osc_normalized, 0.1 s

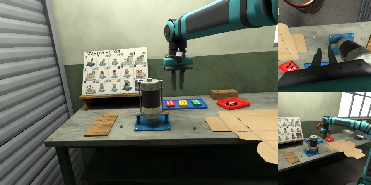R 632 -46 202, 0 1 -100, 31 95 1, 20. Camera 61 352 385, 90 -35 -28, -38 -92 -8

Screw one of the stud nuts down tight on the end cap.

[-0.047, -0.057, -0.150, 0.002, 0.002, 0.022, 0.63]
